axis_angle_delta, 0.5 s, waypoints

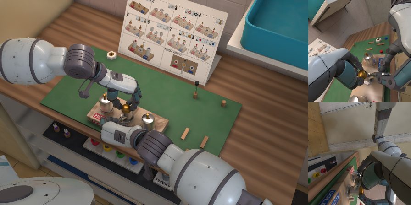R 525 266 109, 45 61 -64, -68 71 19, 7, tips 23 44 153, 31 74 155, 6 69 152. L 597 316 110, 1 -1 -100, -86 51 -1, 17, tips 20 -38 153, 34 -78 155, 9 -71 153. Base. Camera 236 -276 1043, 38 46 -80, 76 -65 -1

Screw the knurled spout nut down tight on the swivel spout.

right position: -0.2 -0.3 0.1; rotation: -0.20 0.47 0.86 0.9; gripper: 0.0; thumb: 0.1 1.5 -0.5; index: -0.2 -1.9 -0.7; middle: 0.0 -0.3 -0.2
left position: -0.2 -0.3 0.1; rotation: -0.06 0.13 -0.99 0.7; gripper: 0.1; thumb: 0.3 -2.6 -0.8; index: -0.4 2.2 -0.8; middle: 0.0 0.3 -0.1
base: 0.0 0.0 0.0
